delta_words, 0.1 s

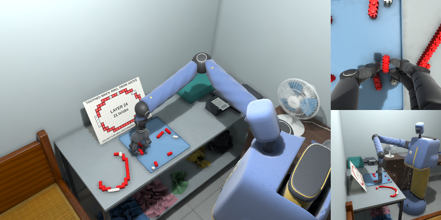R -106 1512 1215, -3 100 -2, -85 -3 -52, 23, tips 0 -23 177, 15 22 179, -15 22 178. Base. Camera 2320, 2 69 72, 100 -3 0

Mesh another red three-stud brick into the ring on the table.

R right 0 close 8t500505500i500495499m500496500
